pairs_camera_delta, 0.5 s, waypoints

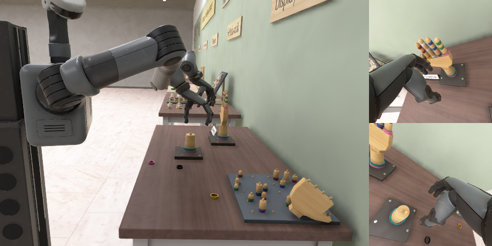R 53 -10 1123, -2 97 24, 99 6 -13, 72, tips 16 2 123, 28 90 124, 6 91 124, -16 90 121. L 105 -97 1352, -3 97 22, -81 11 -58, 67, tips 17 -4 123, 27 -88 124, 6 -88 125, -16 -88 121. Base. Camera 1156, 3 -97 -23

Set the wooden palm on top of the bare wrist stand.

R: position x=+68 y=+13 z=-128 rotation rx=-0.4 ry=+23.2 rz=+5.8 grip=-1 thumb thumb_x=+0 thumb_y=+0 thumb_z=+0 index index_x=+0 index_y=+0 index_z=+0 middle middle_x=+0 middle_y=+0 middle_z=+0 ring ring_x=+0 ring_y=+0 ring_z=+0 | L: position x=+0 y=+0 z=+0 grip=+1 index index_x=+0 index_y=+0 index_z=+0 middle middle_x=+0 middle_y=+1 middle_z=+0 ring ring_x=+0 ring_y=+0 ring_z=+0 | base forward=+0 left=+0 turn_left=+0.0
